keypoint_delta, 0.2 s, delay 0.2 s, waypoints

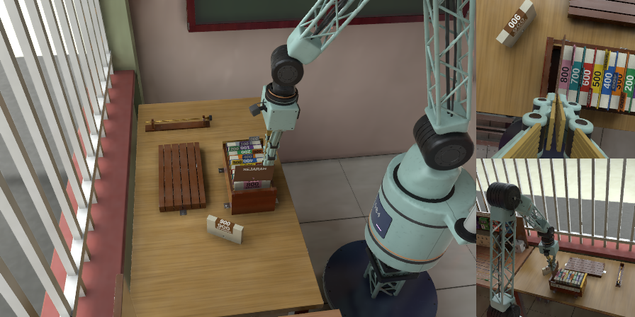R 119 931 978, -7 100 -1, -14 0 99, 1. Base. Camera 1156, 2 69 72, 100 -2 0

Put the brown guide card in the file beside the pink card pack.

R499521500501499505502499496 B500500500
